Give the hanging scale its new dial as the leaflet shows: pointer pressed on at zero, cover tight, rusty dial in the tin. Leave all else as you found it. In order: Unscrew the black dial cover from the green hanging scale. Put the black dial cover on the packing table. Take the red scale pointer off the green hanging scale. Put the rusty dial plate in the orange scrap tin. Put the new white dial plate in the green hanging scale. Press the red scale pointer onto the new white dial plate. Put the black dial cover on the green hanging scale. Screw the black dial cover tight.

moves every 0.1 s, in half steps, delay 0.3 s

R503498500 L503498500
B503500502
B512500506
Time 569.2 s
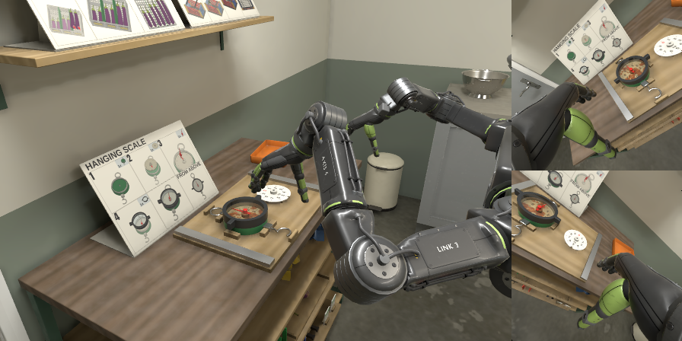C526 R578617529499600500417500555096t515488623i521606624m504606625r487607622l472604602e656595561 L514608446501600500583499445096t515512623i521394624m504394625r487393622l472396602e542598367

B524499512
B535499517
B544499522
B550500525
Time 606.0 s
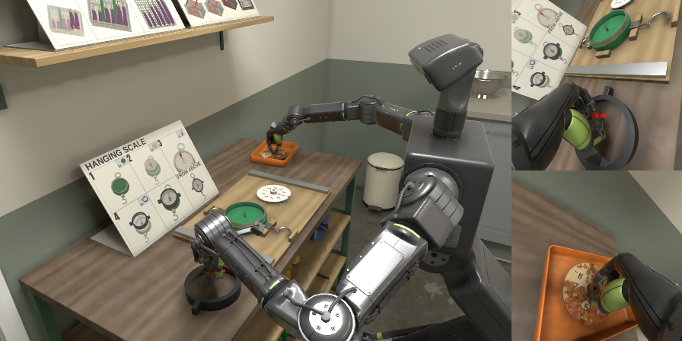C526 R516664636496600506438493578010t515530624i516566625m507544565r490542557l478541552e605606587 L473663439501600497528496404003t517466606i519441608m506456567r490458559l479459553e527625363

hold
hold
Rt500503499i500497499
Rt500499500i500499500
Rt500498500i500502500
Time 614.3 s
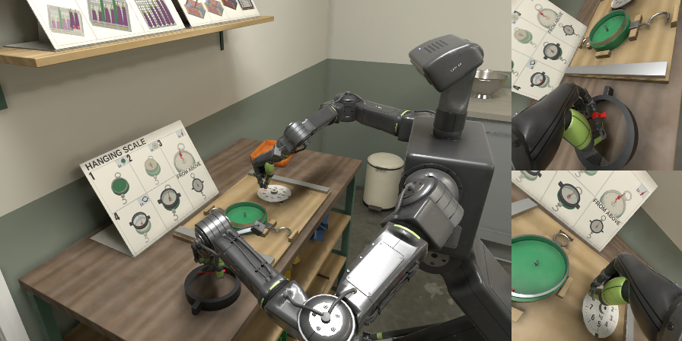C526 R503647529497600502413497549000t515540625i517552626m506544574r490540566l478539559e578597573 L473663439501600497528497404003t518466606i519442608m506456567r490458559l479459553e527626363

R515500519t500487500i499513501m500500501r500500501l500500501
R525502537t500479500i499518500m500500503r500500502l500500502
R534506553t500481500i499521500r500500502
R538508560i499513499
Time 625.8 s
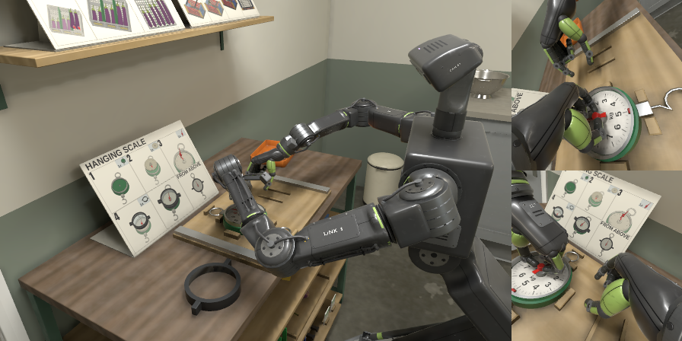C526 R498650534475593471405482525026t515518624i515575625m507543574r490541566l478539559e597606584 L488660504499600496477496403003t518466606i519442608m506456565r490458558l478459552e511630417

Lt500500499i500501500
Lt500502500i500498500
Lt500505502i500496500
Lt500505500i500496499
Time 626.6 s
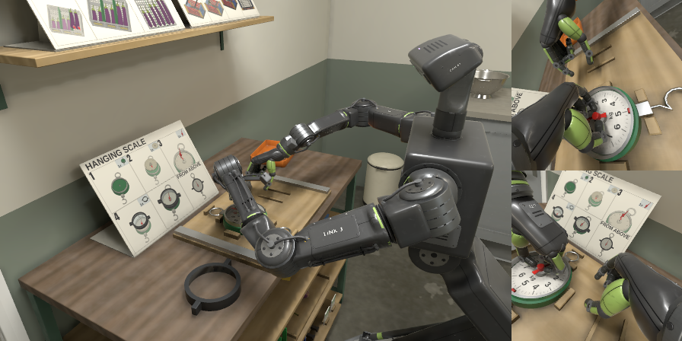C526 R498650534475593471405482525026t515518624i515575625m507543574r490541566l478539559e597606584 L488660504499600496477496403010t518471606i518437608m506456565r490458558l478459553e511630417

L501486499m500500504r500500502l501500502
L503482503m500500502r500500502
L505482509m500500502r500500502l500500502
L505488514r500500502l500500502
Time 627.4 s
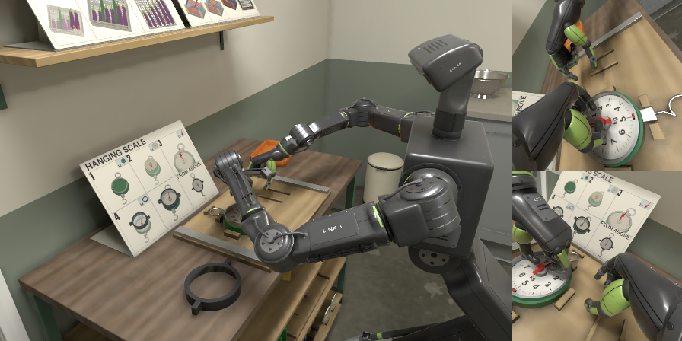C526 R498650534475593471405482525026t515518624i515575625m507543574r490541566l478539559e597606584 L489656507499600496477496403010t518471606i518436608m507457574r490461565l478460559e510628420

L501498499
hold
L501500499
L501504499
L501508499e499498499
L501508499
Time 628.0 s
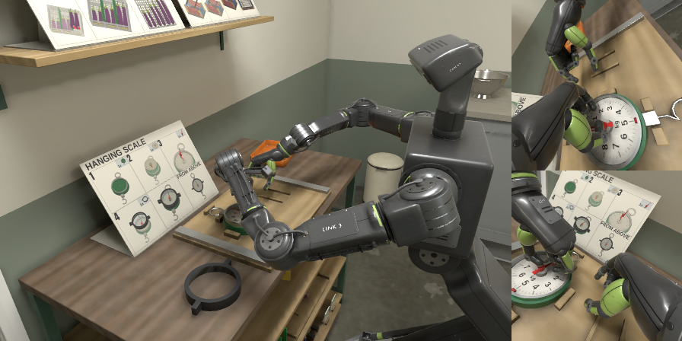C526 R498650534475593471405482525026t515518624i515575625m507543574r490541566l478539559e597606584 L489657508499600496477496403010t518471606i518436608m507456574r490460566l479461560e510628421

L500506497t499500500
hold
L501506499500498500500t499501501
L501504499500494500500
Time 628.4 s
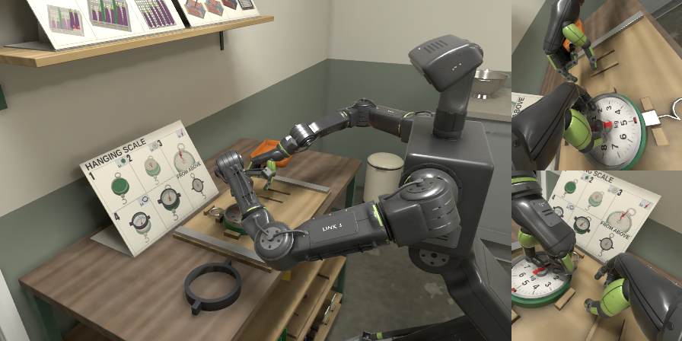C526 R498650534475593471405482525026t515518624i515575625m507543574r490541566l478539559e597606584 L489658508499600497477496403009t518470605i518436608m507456574r490460566l479461560e510628420

L500504497500492500500t499501502
L499504499500490500500
L499506499500492500500
L500510497
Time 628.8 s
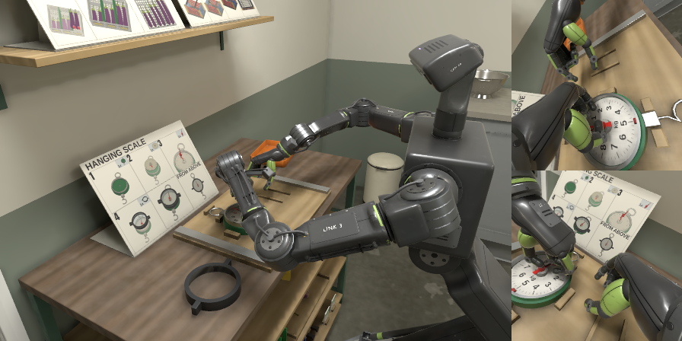C526 R498650534475593471405482525026t515518624i515575625m507543574r490541566l478539559e597606584 L489658508499600497481496402009t517470605i518436608m507456574r490460566l479461560e510628420

L500514497t500501502
L500516497
L500520497
L501522499t500502503
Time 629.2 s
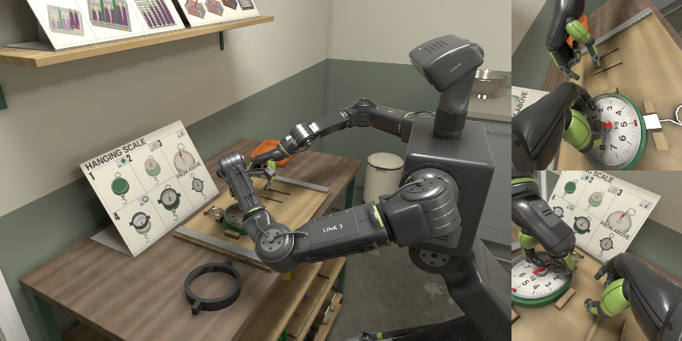C526 R498650534475593471405482525026t515518624i515575625m507543574r490541566l478539559e597606584 L489658508499600497484496401009t517470605i518436608m507456574r490460566l479461560e510629419

L501522499
Lt500502504
L501516499
L501506499t500503504
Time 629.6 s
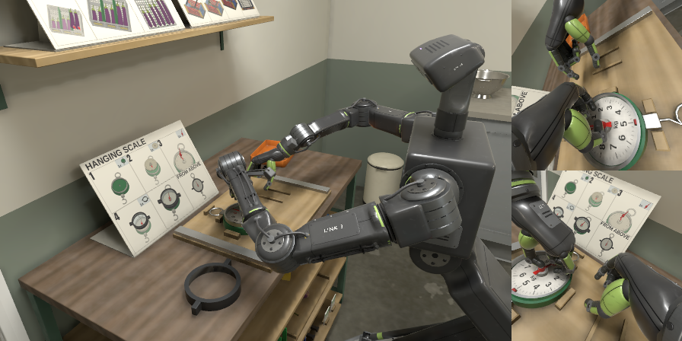C526 R498649533475593471405482525026t515518624i515575625m507543574r490541566l478539559e596606584 L489658508498600497484496401009t517470605i518436608m507456574r490460566l479461560e510629420

L501496499t500503504
L500488497
L502484496501500499500
hold
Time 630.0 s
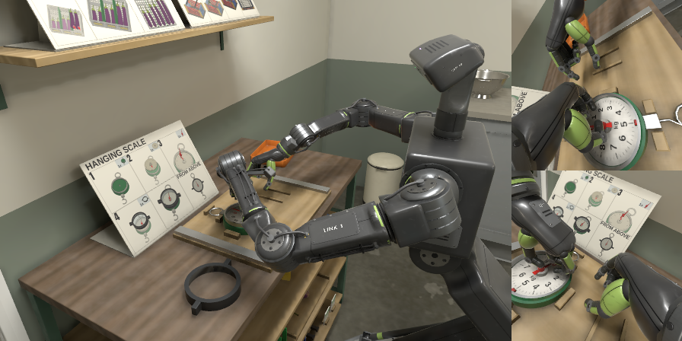C526 R497650534475593471405483525026t515518624i515575625m507543574r490541566l478539559e596606584 L489658508499600496484496401010t518471607i518436608m507456574r490460566l479461560e510628420

Lt500499498
Lt500498497
hold
Lt500500499i500499500
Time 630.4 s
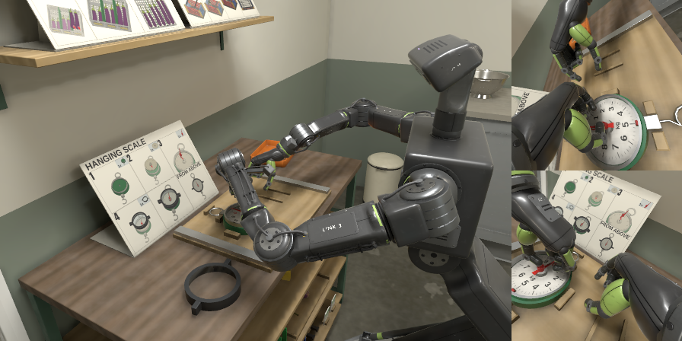C526 R498650534475593471405482525026t515518624i515575625m507543574r490541566l478539559e597606584 L489656508499600496484496401011t517472608i518436608m507456574r490460566l479461560e510628420

hold
L501490499t499507501i499493500
L501476499
R500496492499500499500t500503500i500497500 L499462490501496499500t499505500
R495494480497502497500t501513498i501487498m500500498r500500499l501500499 L495454474501490499500
R485488459496508496500t500504499i500495499m500501500r500499500l501500500 L487466452503482497500t500500499
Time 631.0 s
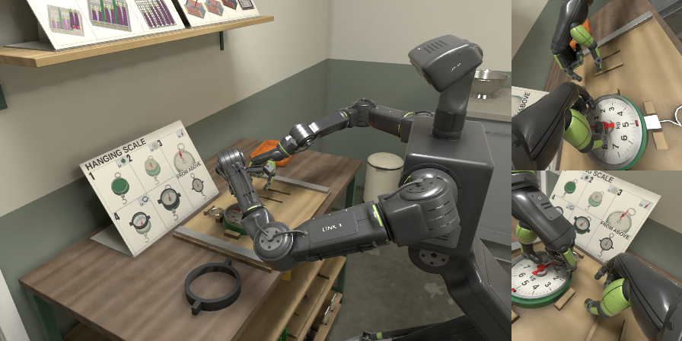C526 R498650534475593471405482525026t515518624i515575625m507543574r490541566l478539559e597606584 L489654508500600496484496401018t517476607i517430608m506456574r490460566l479461560e510627420

R475482433494512494500t501514497i501486497m500500498r500500498l500500498 L480488427504472493500
R468478414493516493500t499496501i499505501m500500501r500500501l500500501 L475506413506466492500
R465478409492516491500r500500501 L472510410507466490500
R465480406492516491500 L475510410506466492500
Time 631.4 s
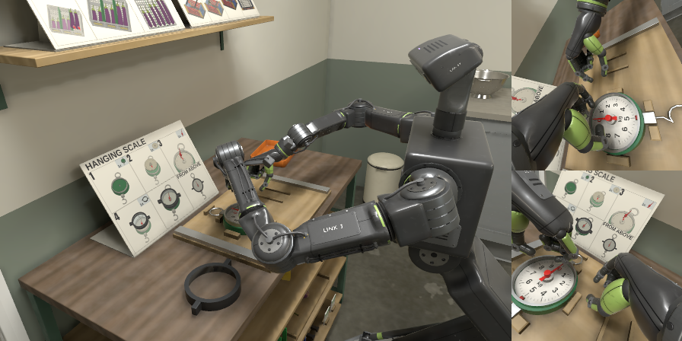C526 R494648525477592469406487530012t516527623i516565624m507544573r490540565l479539559e589606581 L486648498503600499498499400020t517478606i517428608m506456574r490460566l479461560e509626410

R470484405493514493500 L476510412506464492500
R472488402494512494500 L476510415506464492500e526502417
R474496403497508494500 L476508415506466492500
R477504403499504496500 L476508415506466492500
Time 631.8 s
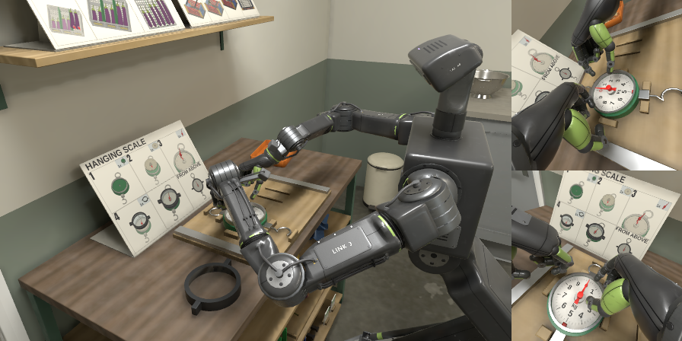C526 R487644505479592466409495542019t514523624i515571625m507543574r490540566l479539560e572605567 L480650479509599505524503403020t517478606i517428608m506456574r490460566l479461560e513630391

R481510402500502497500 L476510415506466492500
R484516402503498497500 L476510415506466492500
R485522403503496497500 L476510415503466492500
R488524406504494499500 L478510416503466492500
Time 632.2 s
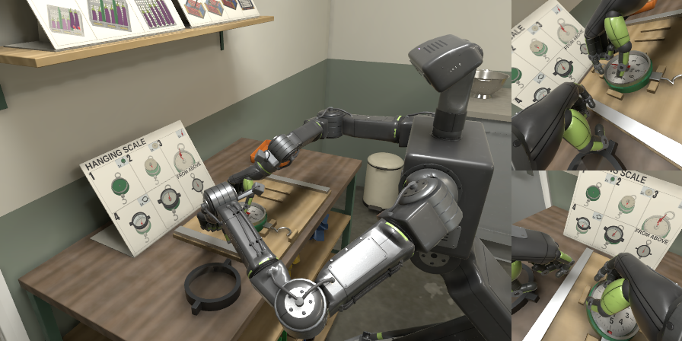C526 R481645483482592465411500546020t514523624i515571625m507543574r490540566l479539560e558605550 L475653460513598513549505413020t517478606i517428608m506456574r490460566l479461560e521630374

R489522411504494499500 L478508416506466492500
R493518426504494499500 L478508413506464492500
R497512450503496500500 L478508413504464493500
R499506476 L479508418504466493500
